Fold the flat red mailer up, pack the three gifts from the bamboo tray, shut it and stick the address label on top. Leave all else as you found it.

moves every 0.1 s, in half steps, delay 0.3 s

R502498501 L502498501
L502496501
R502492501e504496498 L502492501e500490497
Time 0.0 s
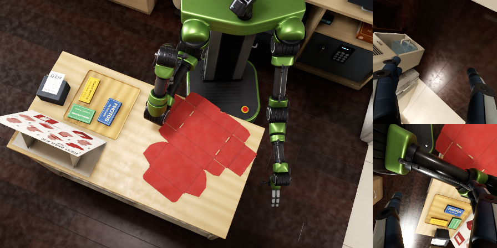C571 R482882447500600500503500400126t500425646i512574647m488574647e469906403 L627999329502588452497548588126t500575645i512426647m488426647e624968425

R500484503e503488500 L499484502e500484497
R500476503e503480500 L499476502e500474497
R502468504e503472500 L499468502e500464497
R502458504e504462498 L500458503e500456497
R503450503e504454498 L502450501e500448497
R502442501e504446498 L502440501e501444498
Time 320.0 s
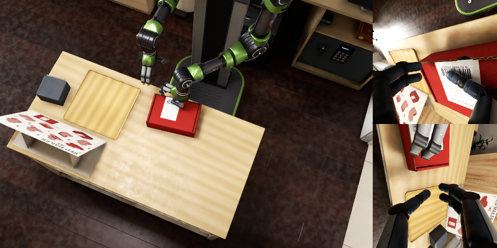C571 R456902441487576437485436425016t500483645i512516647m488516647e492850543 L479924428446582519561554442041t500528628i512470630m488470631e576860466

Lt500507503
Lt500508503
Lt500509504
L503504503t500509504
L503486503t500510504
L503468503t500510504
L502454501t500510504
L508446499t500504502
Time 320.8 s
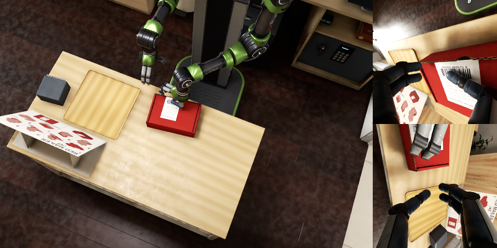C571 R456902441487576437485436425016t500483645i512516647m488516647e492850543 L479924428446582519561553442042t500529628i512470630m488470631e575860466

L542444490499500502500t500496499
L582444482496500502500t500494497
L615444475492500504500t500494497
L631446472490500502500
L636446472487500503500
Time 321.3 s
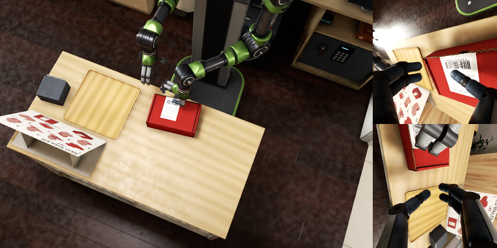C571 R456902441488576437485436425016t500483645i512516647m488516647e492850543 L482915427446582519561554442049t500536632i512470630m488470631e577860467

L629448471489500501500
L596462480
hold
L521492496
hold
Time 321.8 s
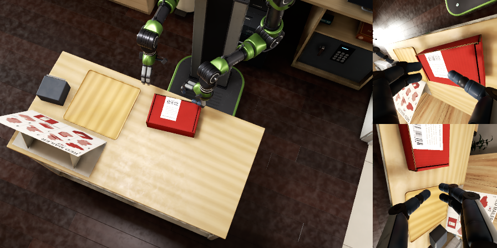C571 R456902441487576437485436425016t500483645i512516647m488516647e492850543 L507905422444582514560551438045t500532629i512470630m488470631e593859478

hold
hold
hold
hold
hold
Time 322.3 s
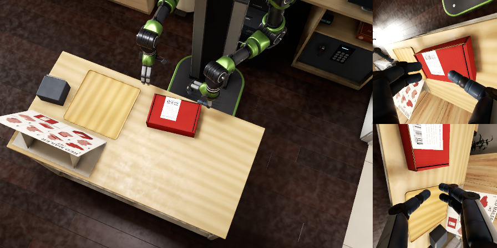C571 R456902441487576437485436425016t500483645i512516647m488516647e492850543 L511903421445582513560550438045t500532629i512470630m488470631e596858481

hold
hold
hold
hold
hold
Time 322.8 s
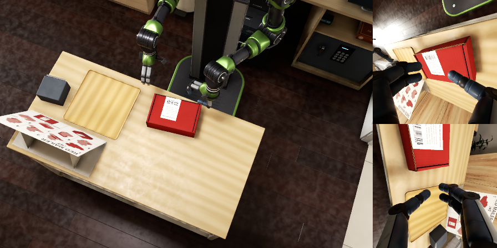C571 R456902441487576437485436425016t500483645i512516647m488516647e492850543 L511903421445582513560550438045t500532629i512470630m488470631e596858481

hold
hold
hold
hold
hold
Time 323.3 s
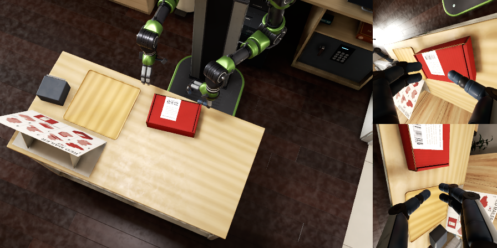C571 R456902441487576437485436425016t500483645i512516647m488516647e492850543 L511903421445582513560550438045t500532629i512470630m488470631e596858481

done
